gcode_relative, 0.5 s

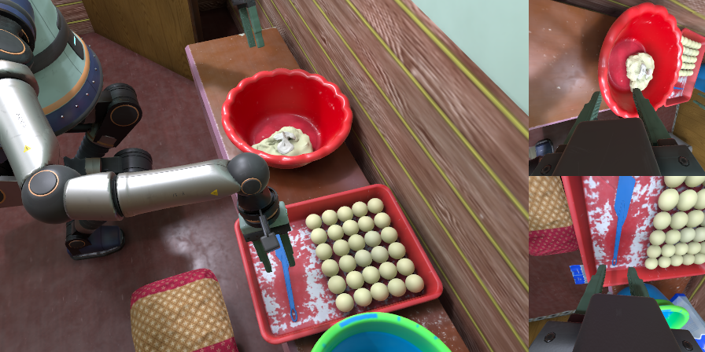R 437 -630 127, 14 -29 -95, 97 -14 19, 34. L 572 -66 205, 9 -52 -85, 14 -84 53, 50. Camera 321 -918 838, 18 56 -81, 95 -32 -1

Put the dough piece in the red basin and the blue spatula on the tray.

T1 G91 G1 X-1.0 Y0.5 Z2.3
T2 G91 G1 X-0.2 Y0.4 Z2.9
